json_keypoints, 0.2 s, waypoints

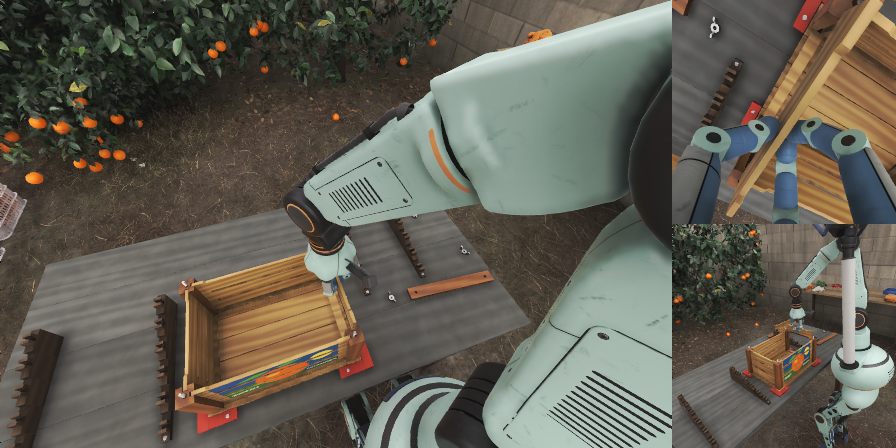R 284 107 204, -1 -9 -100, 0 100 -9, 3, tips 0 -12 147, 7 5 145, -5 5 146. Base. Head -18 52. Camera 44 186 721, 59 -20 -79, -32 -95 0
{"arm": {"points": [285.6, 117.9, 324.0, 284.3, 95.8, 205.5, 284.3, 118.3, 203.4], "thumb": [0.0, -12.5, 146.7], "index": [6.6, 5.2, 144.9], "middle": [-4.8, 5.2, 145.7]}, "base": [0.0, 0.0, 0.000], "head": [-0.322, 0.905]}

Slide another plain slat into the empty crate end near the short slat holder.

{"arm": {"points": [285.6, 117.9, 318.0, 284.3, 97.1, 199.4, 284.3, 117.0, 197.6], "thumb": [0.0, 1.2, 139.0], "index": [-6.1, -3.7, 136.6], "middle": [9.1, -4.9, 135.7]}, "base": [-0.1, 0.2, 0.000], "head": [-0.321, 0.905]}
